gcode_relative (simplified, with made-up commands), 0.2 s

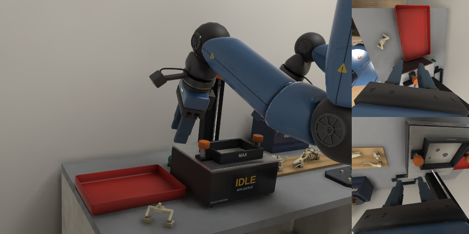R 474 -136 203, 44 11 -89, -7 99 9, 40. L 464 174 196, 38 -4 -92, 82 -45 36, 40. Base. Camera -119 660 420, 75 -61 -24, -61 -79 7

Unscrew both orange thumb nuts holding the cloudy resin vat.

T1 G91 G1 X-16.6 Y5.0 Z-1.7 A9.3 B3.9 C-19.1 S39.9
T2 G91 G1 X-4.2 Y-15.4 Z0.5 A5.9 B-1.7 C-14.7 S39.7
